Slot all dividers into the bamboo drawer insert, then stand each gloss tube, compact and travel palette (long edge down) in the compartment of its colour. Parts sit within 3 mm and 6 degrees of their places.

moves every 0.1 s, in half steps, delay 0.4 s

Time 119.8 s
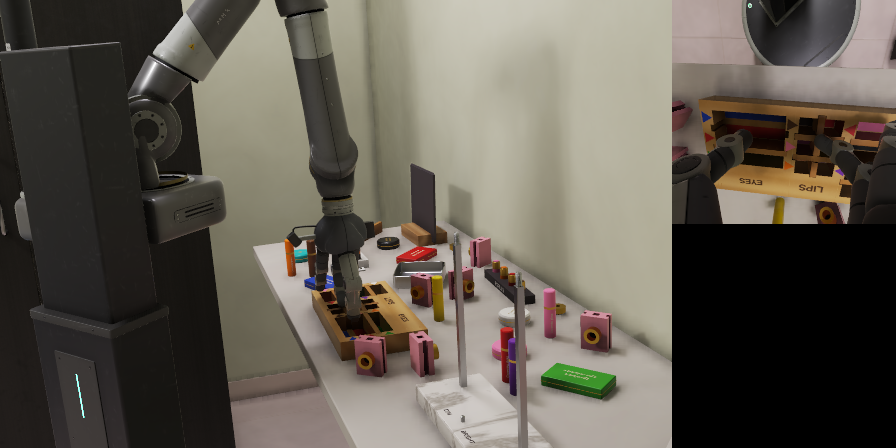C514 R496629623502600492479508598080t500447676i530622659m500551678r470616664e474463632

Rr500504496
hold
R502490500t500509500i500502498m500491500
R502470504t500512500m500488500
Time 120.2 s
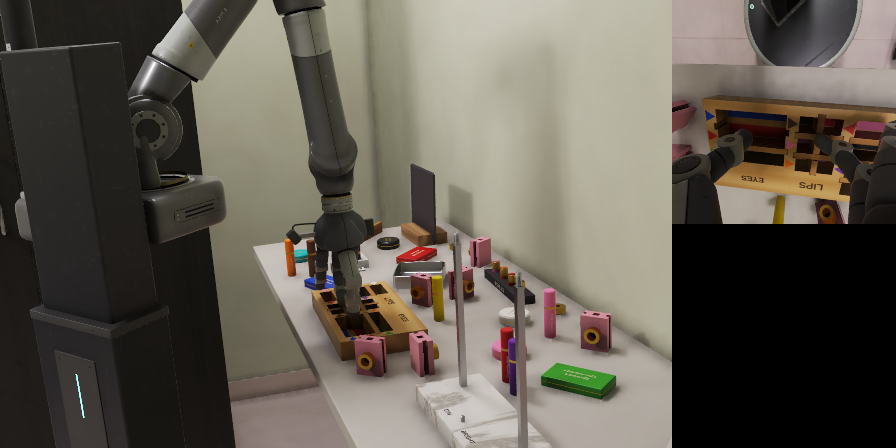C514 R496628623502600491479509597080t500447676i530622659m500551678r470620661e473462634

R501452522500498498500t500512500m500488500
R503444548502494498500t500512500i500503497m500488500
R506452574502490498500t500512500m500488500
R509474591502488498500t500512500m500488500
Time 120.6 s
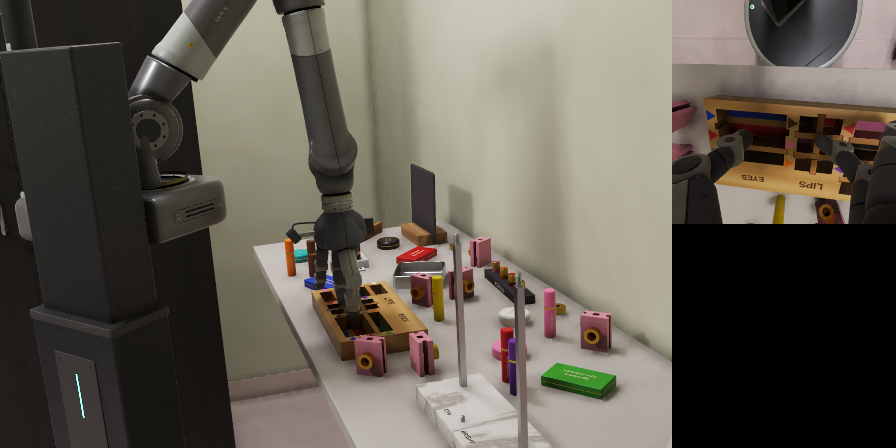C514 R496627623502600491479509597078t500448676i530622659m500550678r470624657e472462634

R508488599502486498500t500512500m500488500
R510492603504486498500t500511500m500490500
R508492603504486498500t500503499i500503497m500495498r500499501
R508492601504486498500t500502500i500504496m500498500r500501500
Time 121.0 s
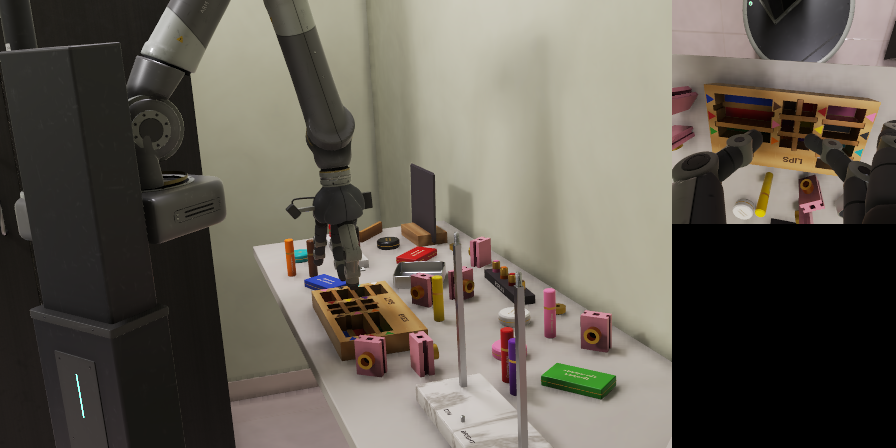C514 R497617631504600492476508597053t500460676i530621660m500537678r470624657e460454636

R510492601506486498500t500502499i500504497m500497499r500500501
R510492601506486498500t500508498i500501499m500489497r500495504
R510492601504486498500t500500501i500504496m500500501r500499500
R510492603504486498500t500505499i500500499m500494498r500498502
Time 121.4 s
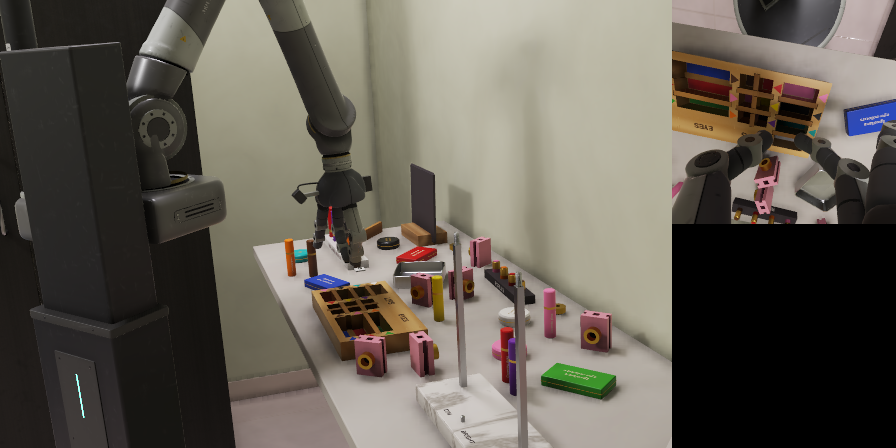C514 R499613653506600495467507594027t500473676i530621660m500523678r470624657e456454646

R508492601506486498500t500499501i500503498m500505502r500504497
R510492599506486498500t500503499i500501500m500496499r500501500
R510492601506486498500t500499501i500502499m500504502r500501499
R510490603506486498500
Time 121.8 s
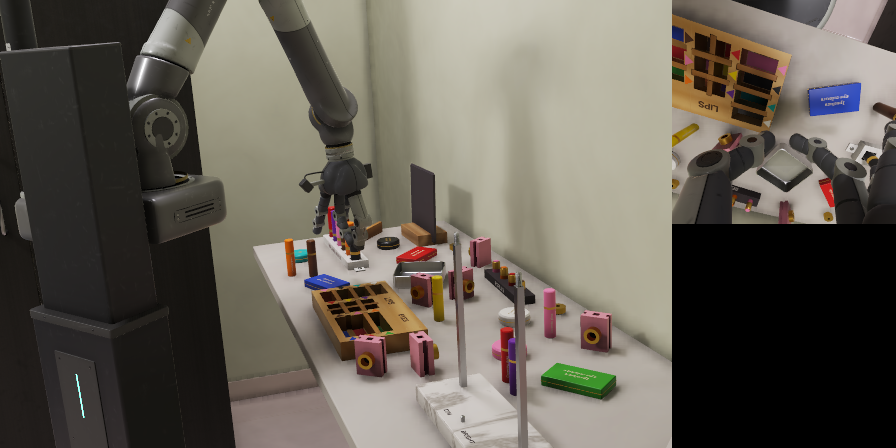C514 R501612676508600498457505590017t500477675i530622659m500517676r470622659e455457653

R508492601504486498500r500501499
R510492599504486498500
R510492601506486498500e504526536
R510492601506486498500e504528536
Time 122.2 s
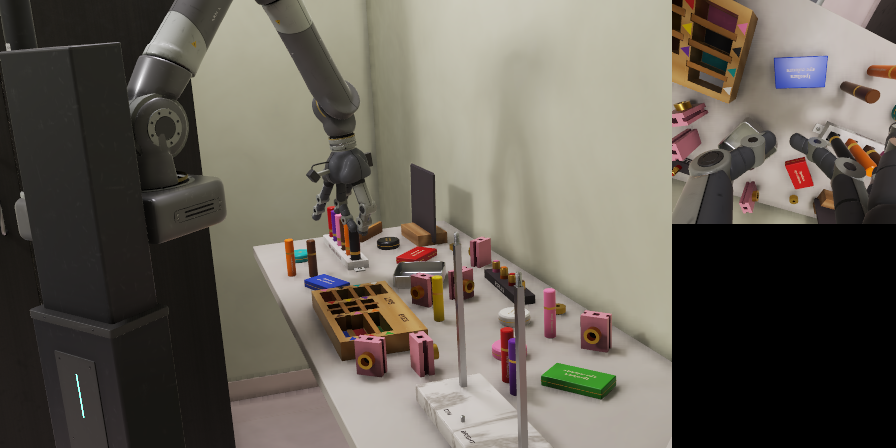C514 R504610702509600503446502584016t500478675i530625657m500517677r470624658e455460660

R508492601506486498500e508532535
R510490601506486498500e510534535
R510490601506486498500
R510492601506486498500
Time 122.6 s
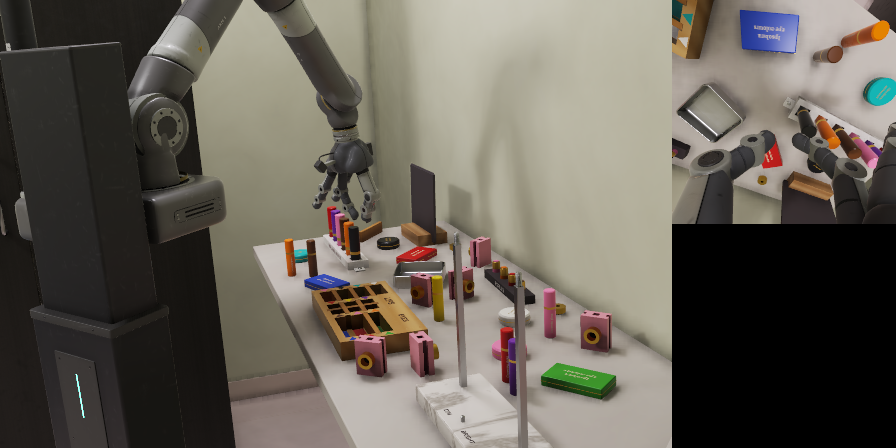C514 R506608722509599506438501579021t500476676i530625657m500521678r470624657e456466669

R510492599506486498500
R510492601506486500500
R510494601506486500500
R510498599506486498500
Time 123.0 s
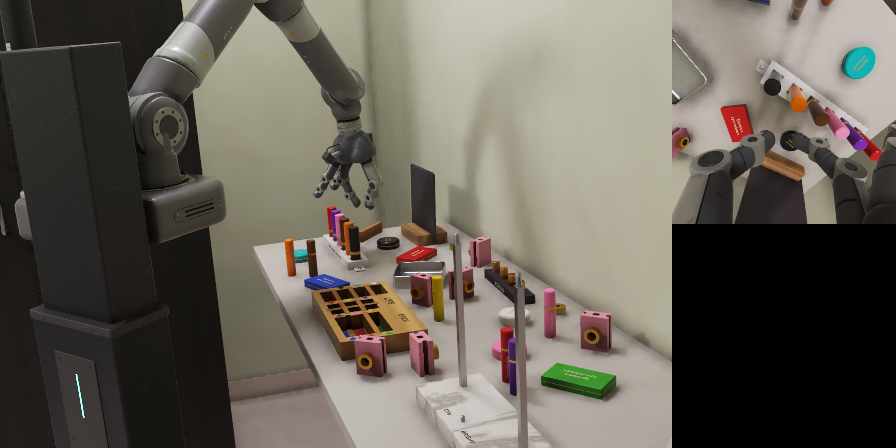C514 R508606745509599511430499571021t500476676i530625657m500521678r470624657e458474677

R509510595506486498500
R509524589506488498500
R510542577506490500500
R507556560504492500500
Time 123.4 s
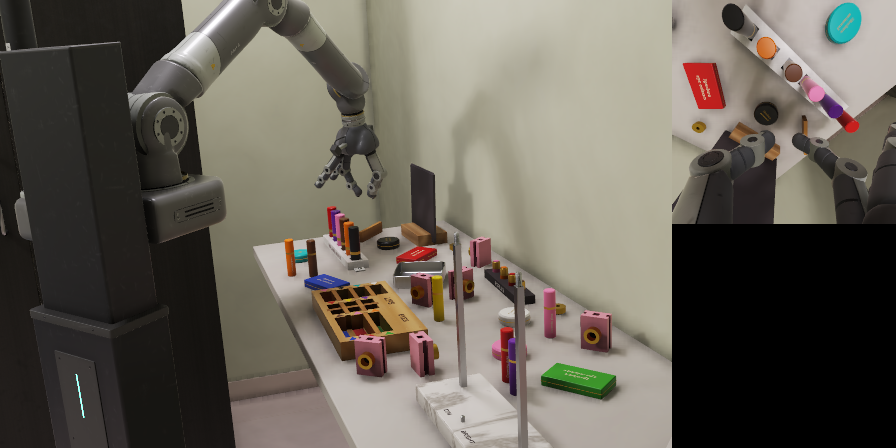C514 R510604770507599515422496562021t500476676i530625657m500521678r470624657e462487686

R505568544504494498500
R504574528504496498500
R503570516
R502556508
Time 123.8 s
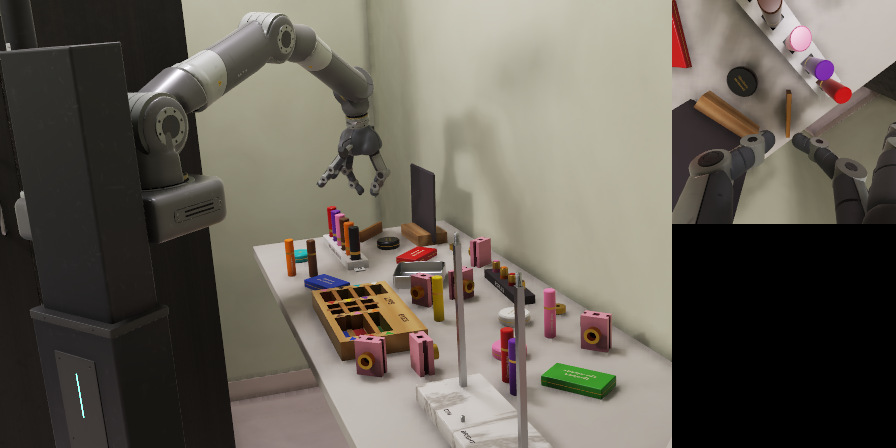C514 R512609790505598519416494554021t500476676i530625657m500521678r470624657e464507696

R500534504
R500514500
hold
hold
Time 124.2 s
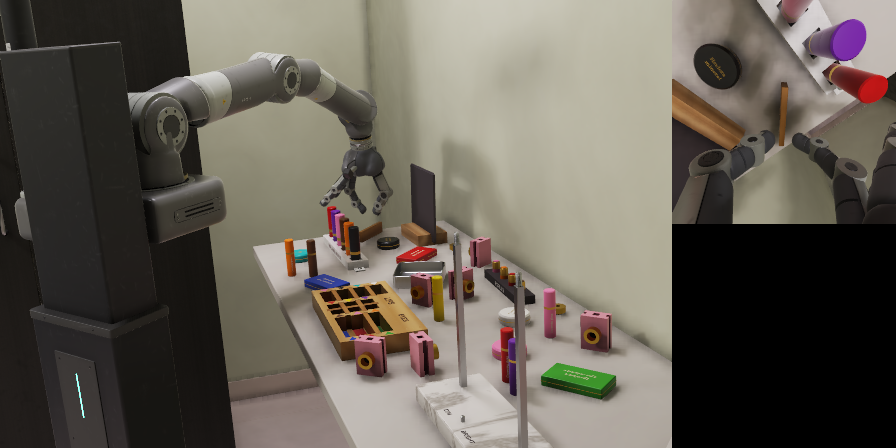C514 R513623797505598520414494551021t500476676i530625657m500521678r470624657e464527700

R500500500500498500500
R500500500
hold
R500506500
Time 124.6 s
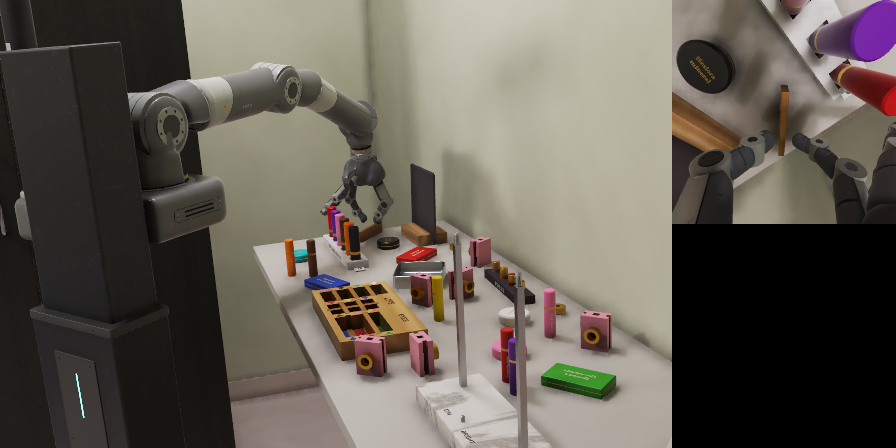C514 R513629797505598521414494551021t500476676i530625657m500521678r470624657e464530701

R498518498
R496528498
R498530498
R500522500
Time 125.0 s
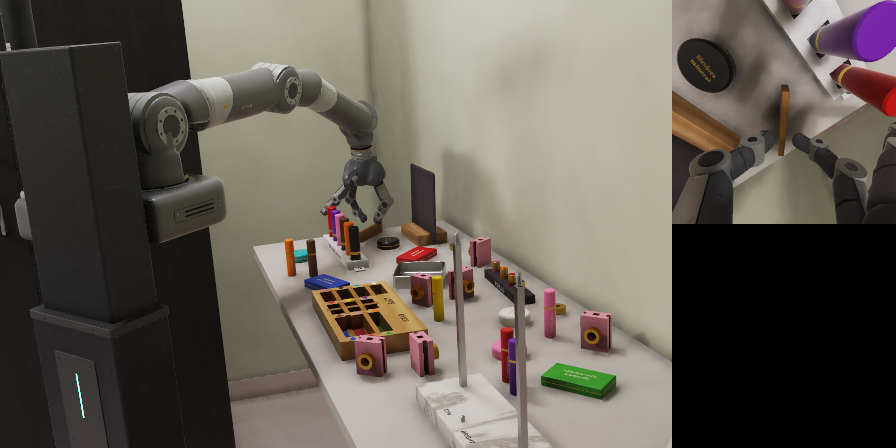C514 R513629797505598521414494551021t500476676i530625657m500521678r470624657e464531701

R500510500
hold
hold
Rt500505500m500495500
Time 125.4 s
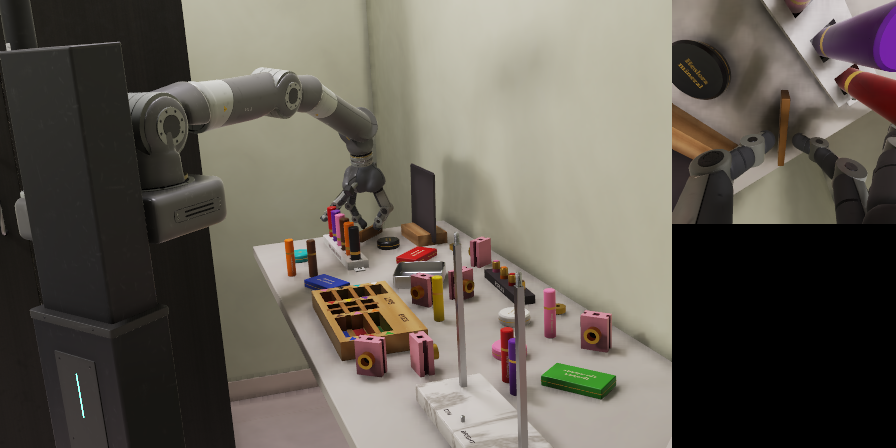C514 R513635797505598521414494551021t500476676i530625657m500521678r470624657e464534701

hold
Rt500505500m500495500
Rt500505500m500495500
Rt500505500m500495500
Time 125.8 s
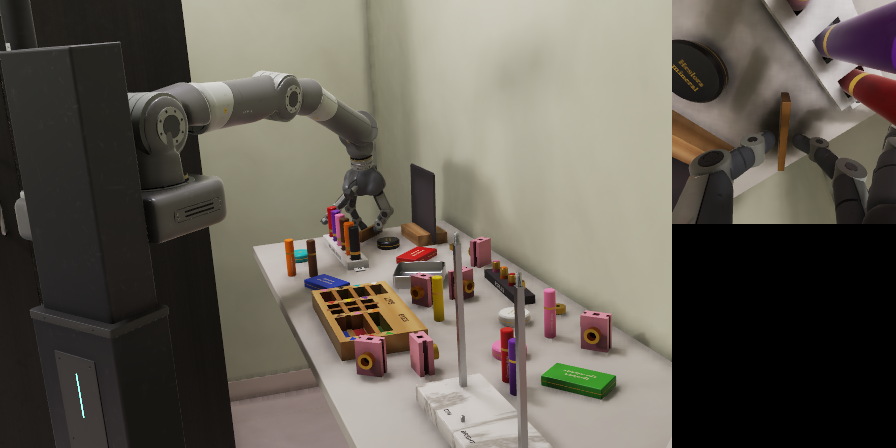C514 R512636797505598521414494551021t500476676i530625657m500521678r470624657e464535701

Rt500505500m500495500
Rt500501500m500499500
Rt500506497i500498501m500489495r500497502
Rt500513494i500495505m500478489r500493506
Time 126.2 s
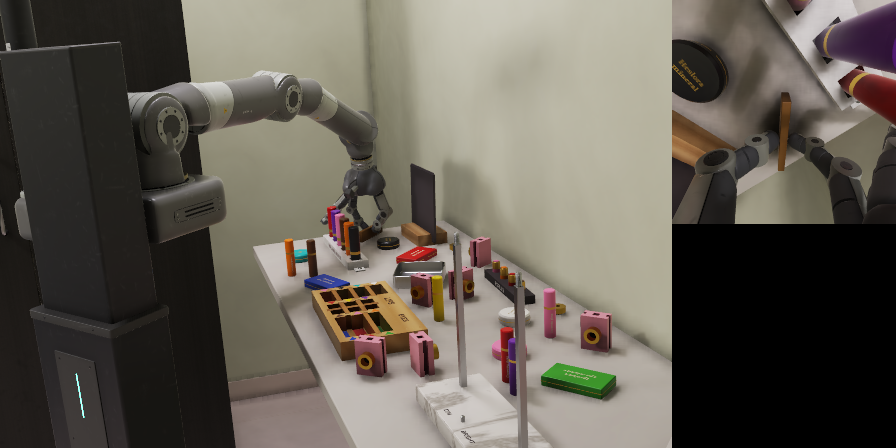C514 R513636797505598521414494551009t500482676i530625657m500515678r470624657e464535701

Rt500518491i500492506m500471484r500493506
Ri500492506m500473486r500492506
Rt500518492i500492506m500473486r500492506
Rt500517492i500492506r500492506
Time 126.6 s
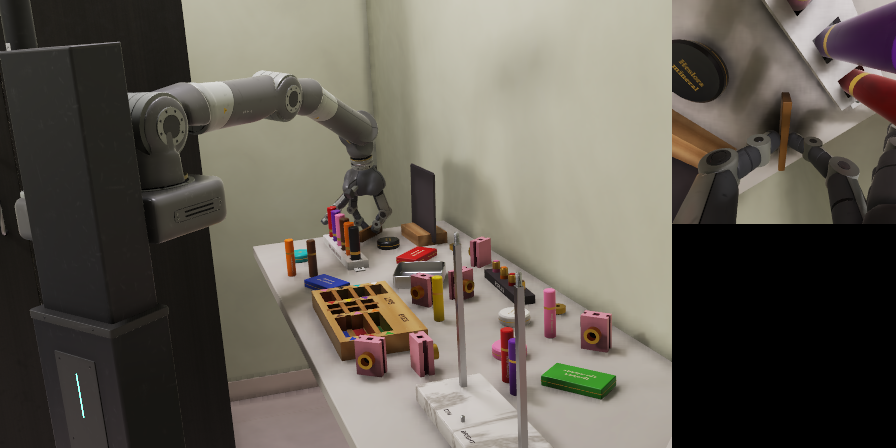C514 R513636797505598521414494551005t500484676i530623658m500513678r470623659e464535701

Ri500492505r500492505
Ri500492505r500492505
R500488500i500492505r500492505
R500468500i500492505r500492505
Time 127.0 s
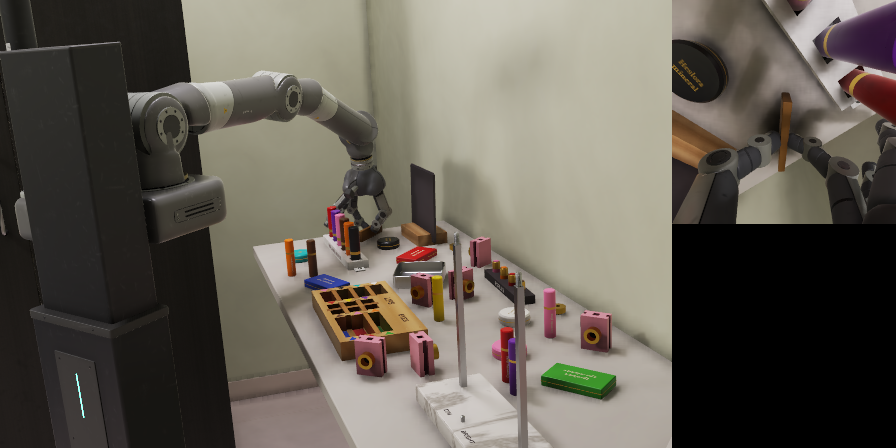C514 R513636797505598521414494551003t500485675i530614665m500512677r470613666e464535701

R500440494502502500500i500492505r500493504
R499414488500504500500
R497400476500508502500
R496402462500514502500
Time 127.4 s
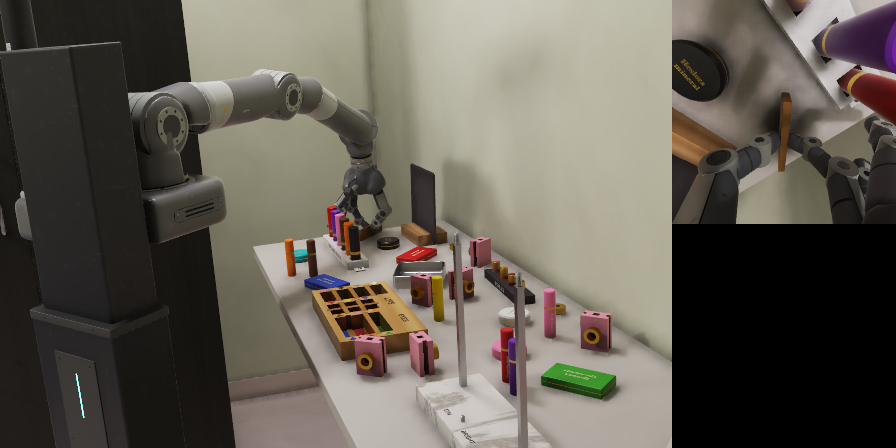C514 R513634797505598521414494551003t500485675i530605671m500512677r470604672e464534701

R497414444498520500500r500498501
R494430428498526500500
R493452415498532502500
R493470405498534502500
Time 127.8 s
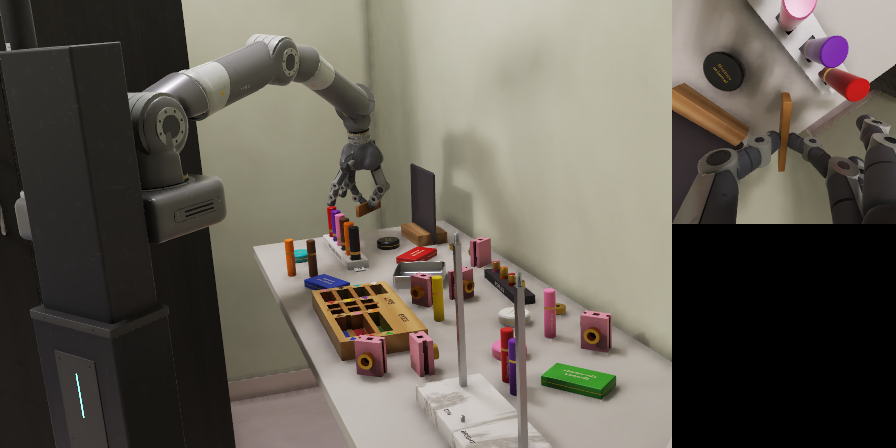C514 R512615793506597522417493555003t500485675i530598675m500512677r470599675e464515698

R492488399498536502500e468422462
R492500399498536502500
R492508401498536500500
R494512399498538500500
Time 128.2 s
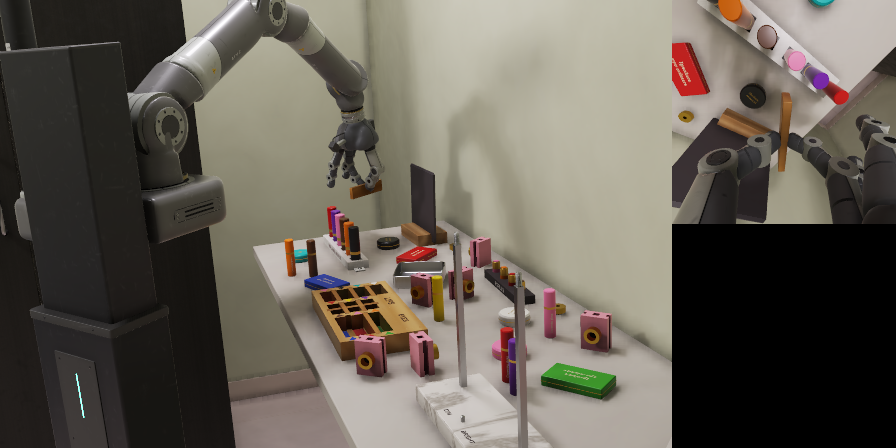C514 R511601776510597520430493571003t500485675i530598675m500512677r470597676e461490689

R492514399498538502500
R492514401498536502500
R492512403498536500500
R492512403498536500500
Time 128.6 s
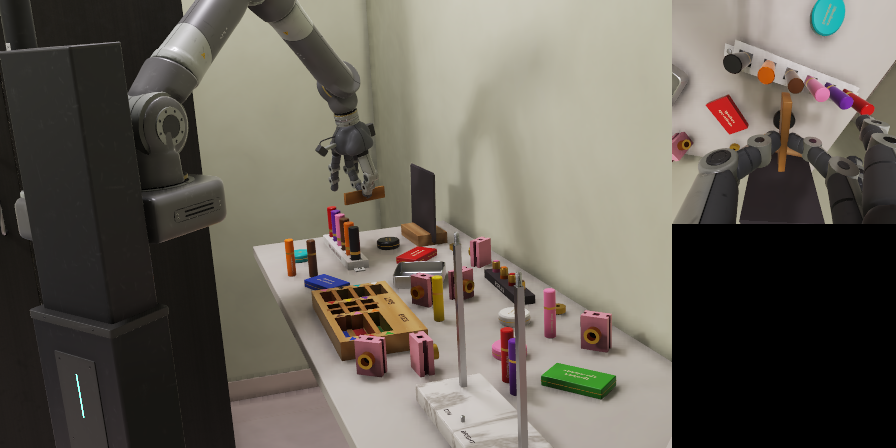C514 R509602754516597516453493588003t500485675i530598675m500512677r470597676e454474680

R492512401498536500500
R492514401498536502500
R492514401498536502500
R494512401500536500500
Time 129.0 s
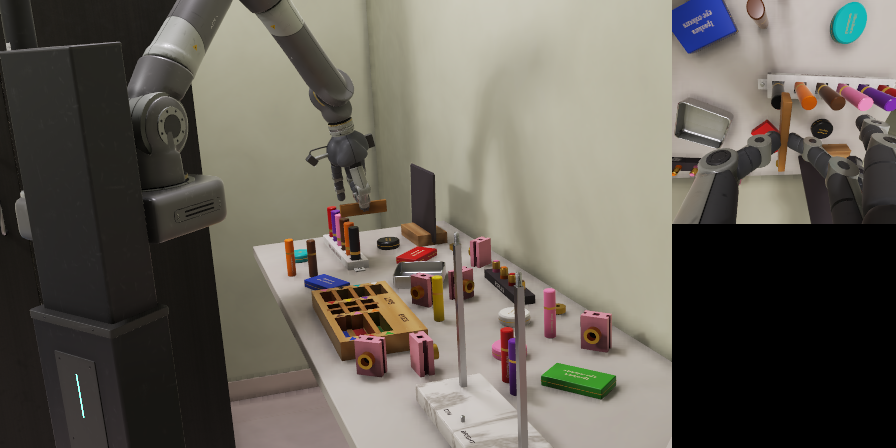C514 R507605731519598511481492598003t500485675i530598675m500512677r470597676e449466674

R494512399500536500500
R494512399498536500500
R492514401498538502500
R492514403498538502500
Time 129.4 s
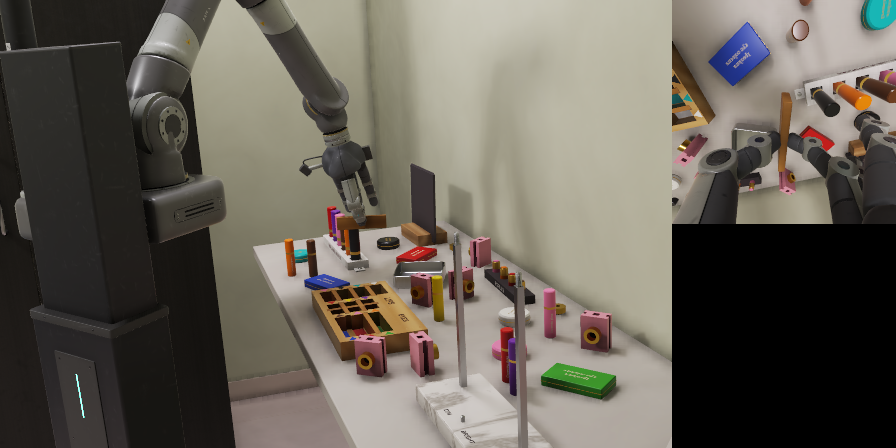C514 R506608709521598506509492599003t500485675i530598675m500512677r470597676e445461670

R494512401498536500500
R494512401498536500500
R494512401498536500500
R494514401498536500500
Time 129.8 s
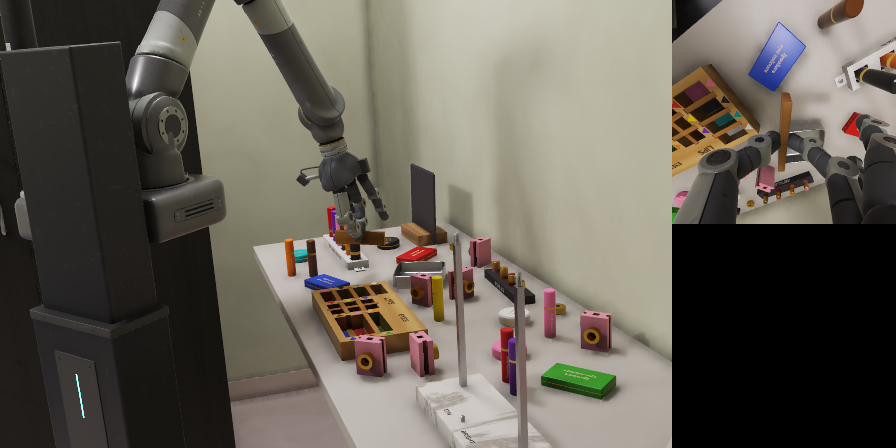C514 R504611686521598500537492593003t500485675i530598675m500512677r470597676e444458666

R494514401500536500500
R494512401500536500500
R494512399498536500500
R492512401498538502500
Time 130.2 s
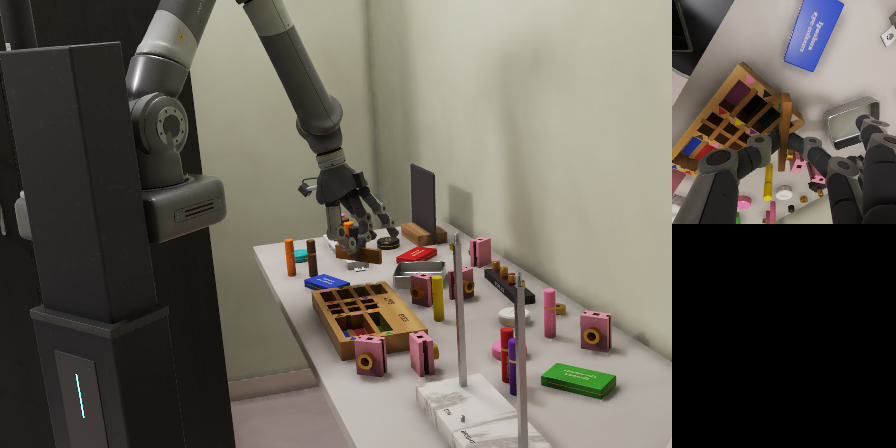C514 R502613664520598493562493578003t500485675i530598675m500512677r470597676e446457662

R492512401500536502500
R494512399500536500500
R494514401498536500500
R493518405498536500500
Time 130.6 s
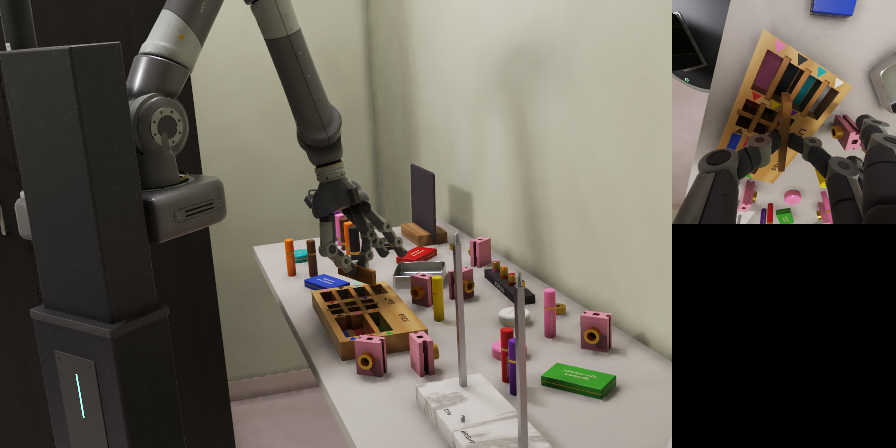C514 R501616642517598488581493558003t500485675i530598675m500512677r470597676e452456656

R494526422498530500500
R497536454500516500500
R499532484500506500500
R500516498
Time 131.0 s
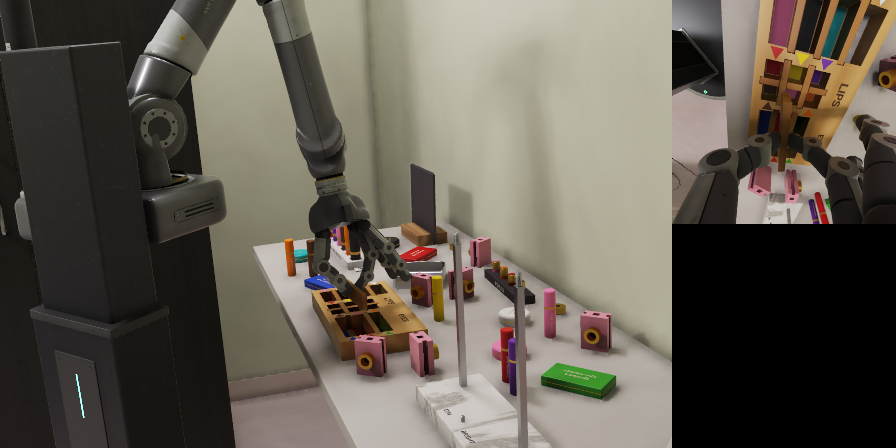C514 R499619619513598483594493533003t500485675i530598675m500512677r470597676e461457647

hold
hold
hold
R500498502496500498500
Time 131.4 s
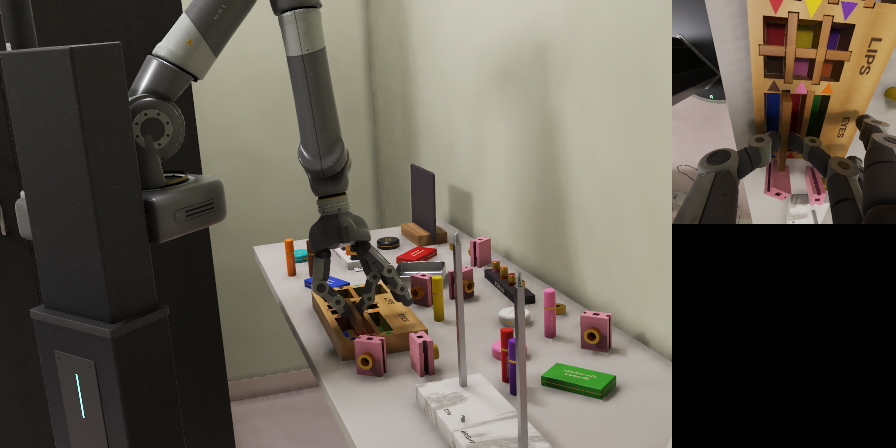C514 R498626610510598482598494521003t500485675i530598675m500512677r470597676e472462639

R498496502490498495500
R498498504488498493500
R500504502
R502508500
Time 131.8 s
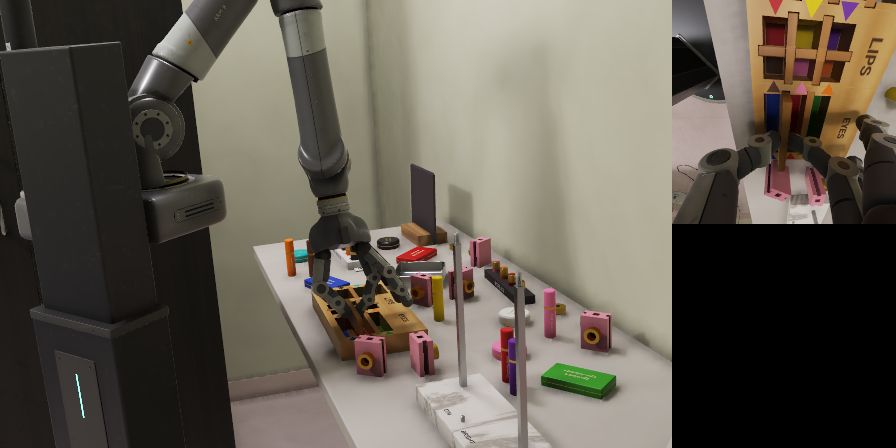C514 R498626610511598482597493521003t500485675i530598675m500512677r470597676e472463640

R500506500
R500506504
R500508504
R500510500502500502500
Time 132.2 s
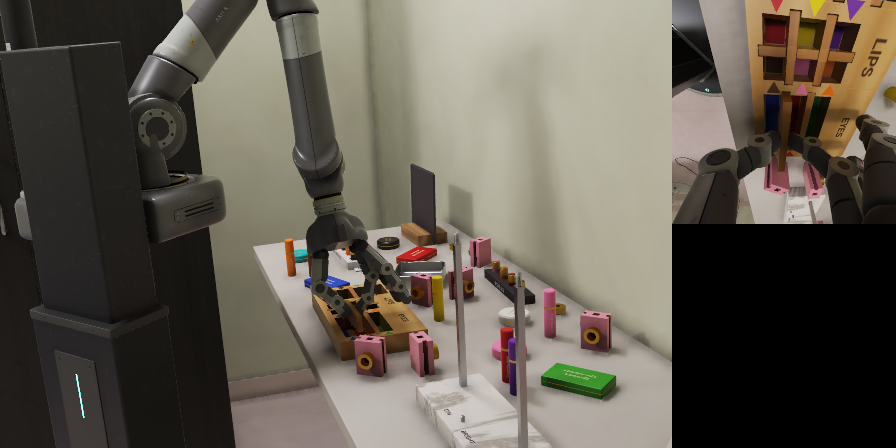C514 R498626611514596476597491523003t500485675i530598675m500512677r470597676e470465648

R500512498506498502500
R500512496510498503500
R500508496510500501500
hold
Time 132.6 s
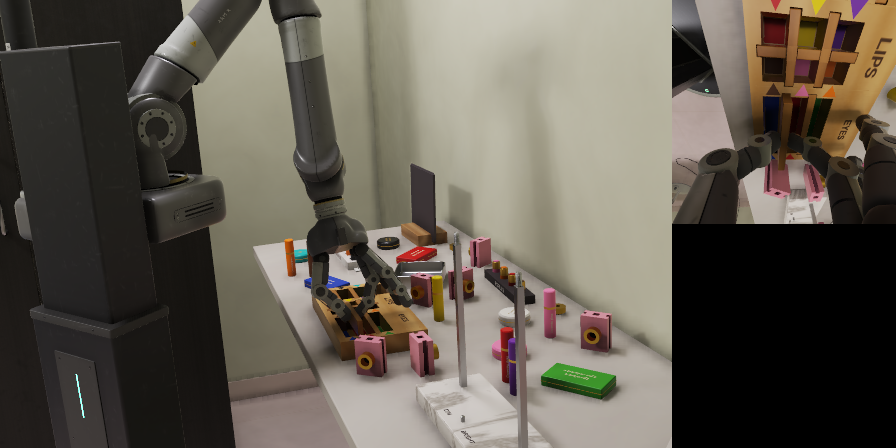C514 R498628611514596476597492522003t500485675i530598675m500512677r470597676e472466649

hold
hold
Rt500510496m500483493
Rt500502499m500497499
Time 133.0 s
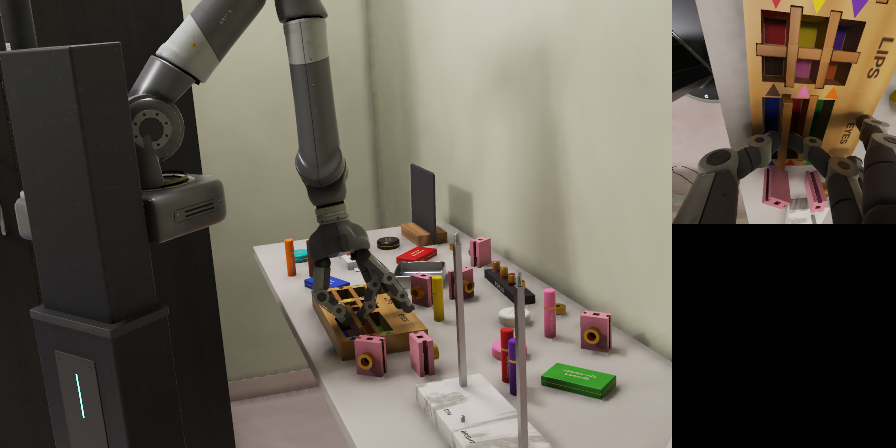C514 R498630610513597482597491522003t500485675i530598675m500512677r470597676e476466639

Rt500499500m500501500
R500502500t500497500m500502500
Rm500502500
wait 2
Ri500506497m500501500r500506497
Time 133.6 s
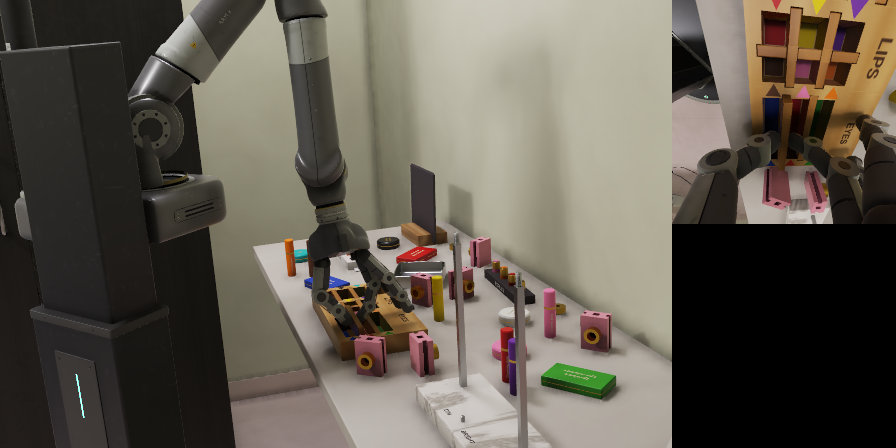C514 R498630610513598482597491522006t500484675i530598675m500514678r470597676e476465638

Rt500499500i500515491m500502500r500516491
Ri500516490r500516490
Rt500498501i500514491r500513491
Ri500512491r500506495
Ri500511491r500507494
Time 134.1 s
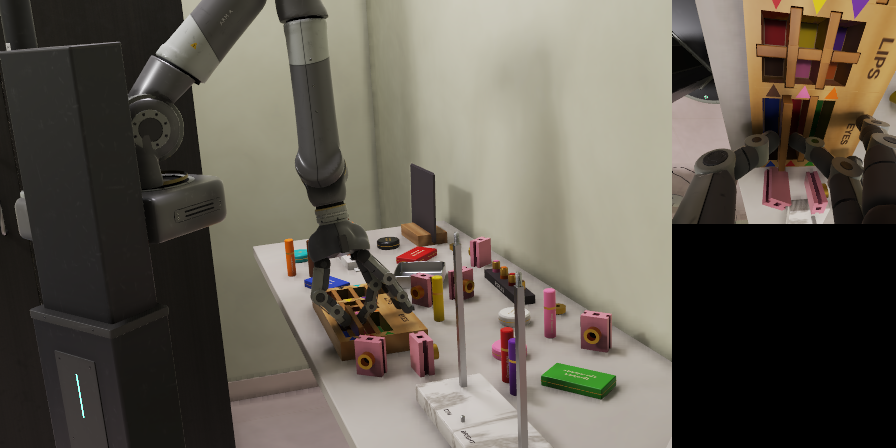C514 R498630610513598482597491522010t500482675i530598675m500515678r470597676e476466638

R500494500r500508494
R500482500
R500472500i500502498r500514488
R500470500r500510491
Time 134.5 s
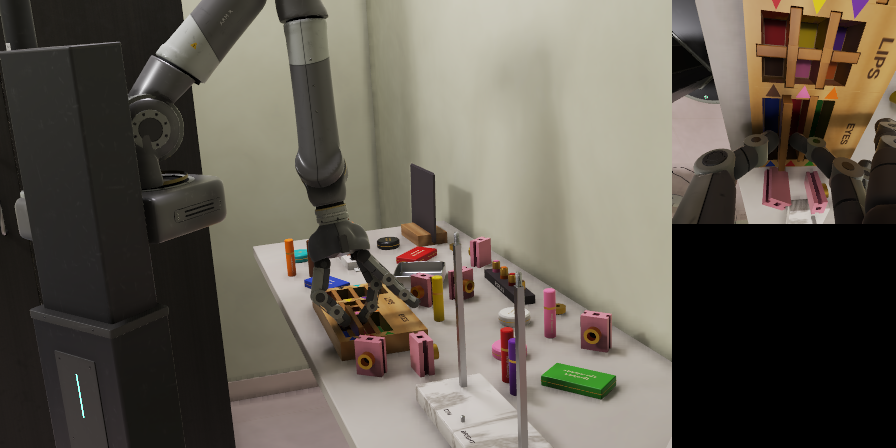C514 R498630610513598482597491522013t500481675i530615665m500517678r470610668e476466638

R498476500502500502500r500508493
R496488500504500506500
R494498498507502512500
R494500498511502517500
